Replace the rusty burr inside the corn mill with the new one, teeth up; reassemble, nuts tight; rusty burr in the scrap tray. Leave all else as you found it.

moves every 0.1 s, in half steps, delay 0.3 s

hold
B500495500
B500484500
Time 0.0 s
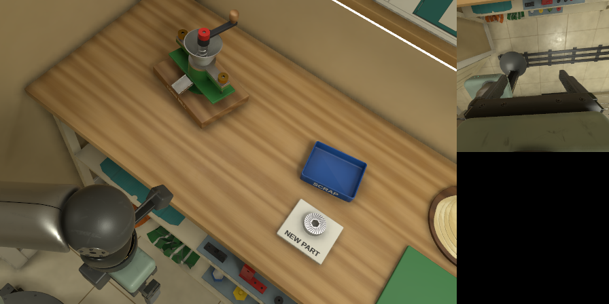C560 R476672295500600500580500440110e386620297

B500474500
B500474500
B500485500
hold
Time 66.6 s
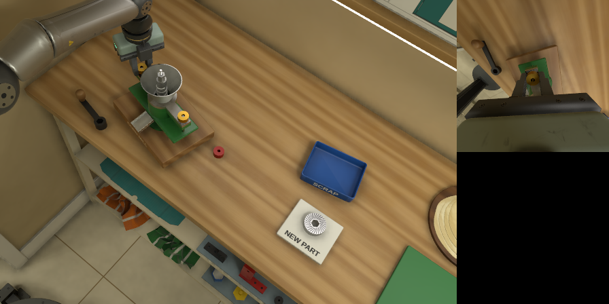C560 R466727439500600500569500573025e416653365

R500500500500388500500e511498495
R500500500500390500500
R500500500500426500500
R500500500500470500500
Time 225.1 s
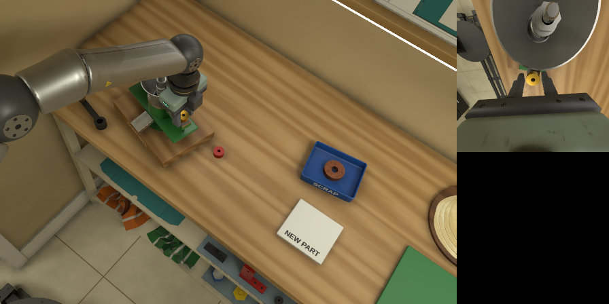C560 R494727404500600500546500589036e432639345

R500500500500436500500
hold
hold
hold
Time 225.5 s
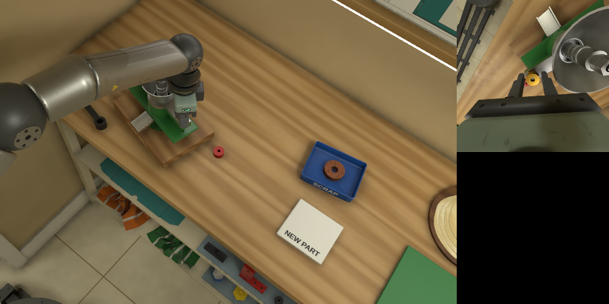C560 R494727404500600500471500596027e434640342

hold
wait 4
R500502500500546500500
R500502500500592500500
R500502500500610500500
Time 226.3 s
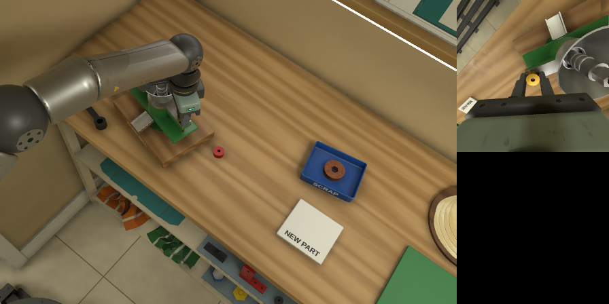C560 R494727404500600500467500594027e434640342

R502502499500610500500
R502502499500610500500
R502502499500612500500e477502521
R502502499500612500500
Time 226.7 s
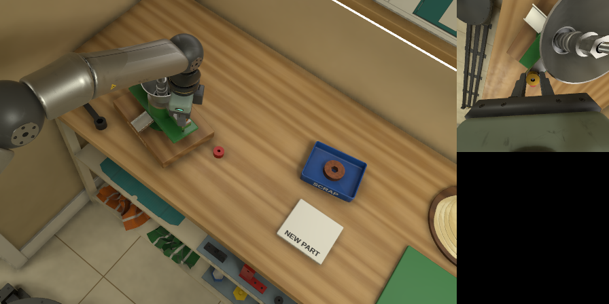C560 R494727404500600500532500595027e431640345

R500502500499610498500
R500502500499610498500
R500502500500610500500
R502502499500612500500
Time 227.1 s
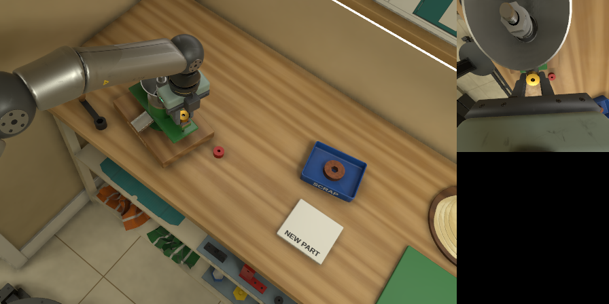C560 R494727404500600501592500539027e427640350

R500502500500610500500
R500502500500610500500
R500502500500612500500e479514522
R500502500500612500500
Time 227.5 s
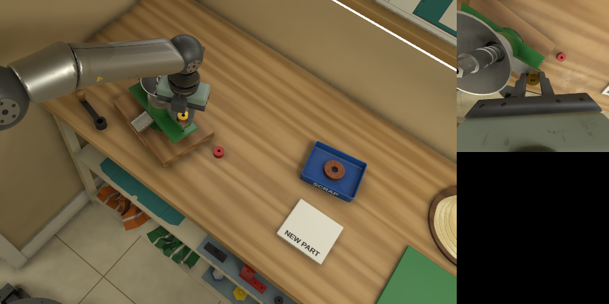C560 R494727404500600501590500457027e424642353

R500502500498610501500
R500502500500610500500
R500502500500612500500
R500502500500612500500
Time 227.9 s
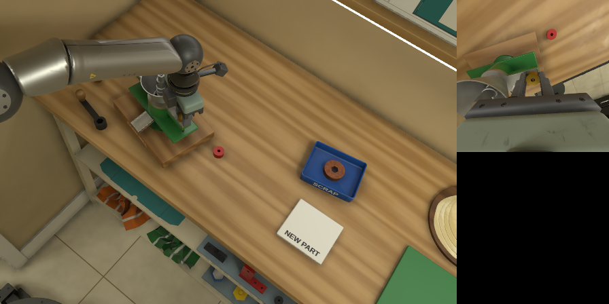C560 R494727404500600500528500404027e420645358

R500502500500610500500e485518521
R500502500500610500500
R500502500500612500500
R500502500500612500500
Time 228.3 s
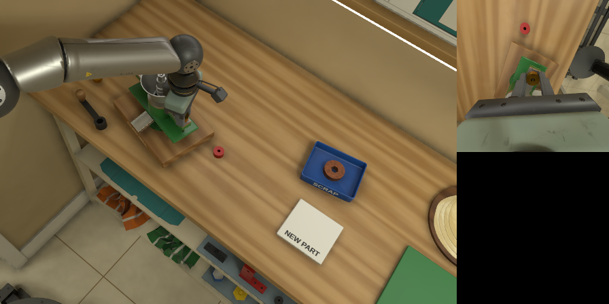C560 R494727404500600500438500422027e417648361

R500502500500610500500
R500502500500610500500e490522517
R501502502500604500500
R501502502500566500500
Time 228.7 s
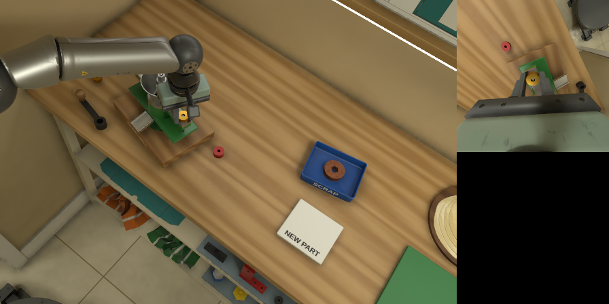C560 R494727403500600500400500495027e414651364

hold
hold
hold
R501502502500500500510
